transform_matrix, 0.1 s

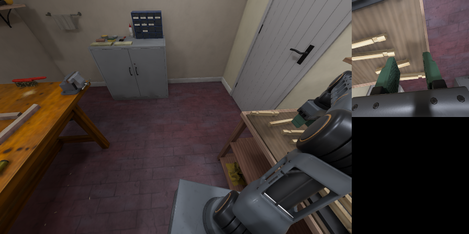R 440 -293 1004, 0 0 -100, -20 98 0, 41. Base. Camera 17 182 1398, 66 13 -74, 20 -98 0
matrix: -0.979 -0.202 -0.002 0.440 -0.202 0.979 0.002 -0.293 0.002 0.002 -1.000 1.004; gripper: 0.041
base: 0.000 0.000 0.000

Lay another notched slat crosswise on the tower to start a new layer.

matrix: -0.980 -0.201 -0.002 0.440 -0.201 0.980 0.001 -0.293 0.002 0.001 -1.000 1.004
base: -0.011 0.001 -0.130
